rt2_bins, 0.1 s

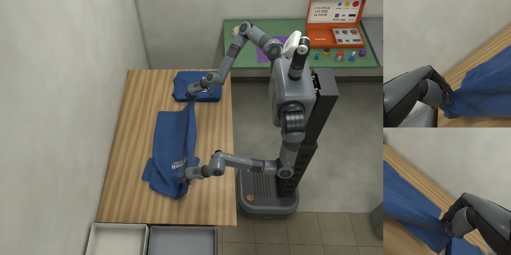R 579 -249 175, 21 1 -98, 98 2 21, 0, tips 16 36 124, 24 51 125, 6 51 125, -13 48 121. L 571 322 179, 32 0 -95, -95 -3 -32, 0, tips 16 -38 125, 24 -54 125, 6 -52 127, -13 -48 121. Base. Camera 443 1104 1758, 6 -58 -81, -100 -4 -5

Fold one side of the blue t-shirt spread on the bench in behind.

0 131 127 131 128 126 128 255 128 128 128 128 128 128 128 128 128 128 128 128 131 129 132 128 128 128 255 128 128 128 128 128 128 128 128 128 128 128 128 128 128 128
